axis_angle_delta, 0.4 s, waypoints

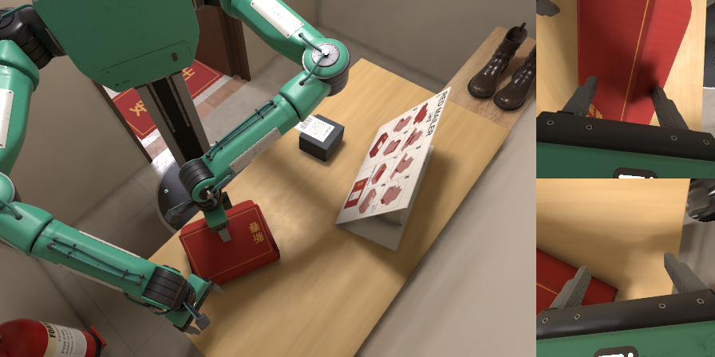R 722 -114 81, 16 19 -97, 57 -82 -6, 100. L 555 6 168, 8 0 -100, -100 3 -8, 75. Base. Camera 952 31 994, -49 15 -86, 42 91 -8

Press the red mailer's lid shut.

right position: -0.5 3.3 -3.8; rotation: -0.23 0.84 0.48 7.6; gripper: 10.0
left position: 0.1 0.0 -0.1; rotation: -0.14 -0.97 0.20 0.4; gripper: 7.4
base: 0.0 0.0 0.0
